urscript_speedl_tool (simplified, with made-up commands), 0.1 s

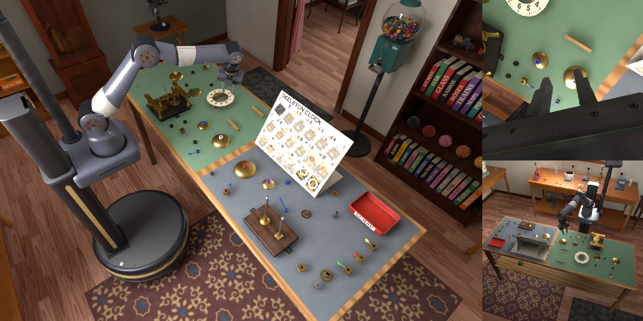R -66 840 1135, -14 97 19, 98 17 -14, 34. Base. Camera 1099, 0 77 64, 100 1 0

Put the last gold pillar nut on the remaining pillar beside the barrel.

speedl(in_tool([-0.021, 0.050, -0.047, 0.03, 0.04, -0.72]), a=5)
rq_move(175)
set_base([0.000, 0.000, 0.00])
